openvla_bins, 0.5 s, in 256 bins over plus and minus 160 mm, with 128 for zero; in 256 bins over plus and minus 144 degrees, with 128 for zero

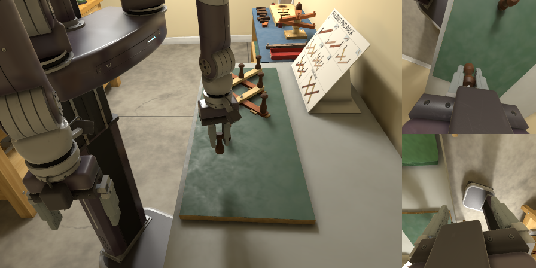R -202 145 496, 7 79 61, -100 8 1, 94. L 50 18 768, 6 79 61, 98 -16 10, 25. Base. Camera 633, -7 -79 -61

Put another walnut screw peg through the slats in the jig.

128 128 128 128 128 128 255 136 110 149 128 123 124 0 128 128 128
